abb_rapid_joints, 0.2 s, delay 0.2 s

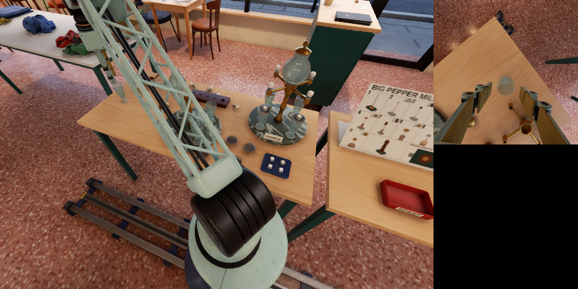R joints 30 56 56 0 68 -74, 913 -504 176, -1 0 -100, 70 -72 0, 78. Torso joints 54. Base. Camera 9 140 727, 24 -58 -78, -93 -38 0
MoveAbsJ [29.6,56.5,56.1,-0.2,67.7,-73.8], vmax, fine, tool0;
g_MoveTo 77.6;
Set_torso [54.1];
Set_base [0.0,0.0,0.0];

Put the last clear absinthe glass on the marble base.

MoveAbsJ [29.7,56.4,57.3,0.2,65.9,-74.1], vmax, fine, tool0;
